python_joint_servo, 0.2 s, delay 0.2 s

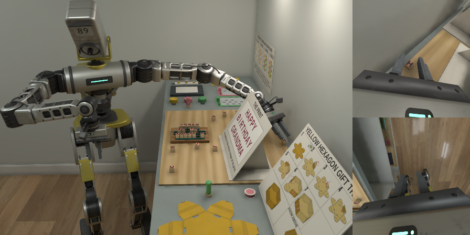R joints 85 27 -80 97 -93 98 78, 445 -79 106, 0 0 -100, -15 -99 0, 28. L joints 71 79 -94 44 -30 26 -56, 490 740 59, 79 22 -58, 27 -96 0, 34. Torso joints 358. Base. Camera 1612 -113 790, -86 27 -43, 31 95 -3
right.servo_j([1.491, 0.466, -1.395, 1.684, -1.629, 1.714, 1.356])
right.gripper.move(0.028)
left.servo_j([1.235, 1.385, -1.646, 0.768, -0.524, 0.448, -0.972])
left.gripper.move(0.034)
torso.move(0.358)
base.move(0.000, 0.000, 0.000)

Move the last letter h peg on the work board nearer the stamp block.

left.servo_j([1.211, 1.376, -1.631, 0.755, -0.493, 0.449, -1.000])
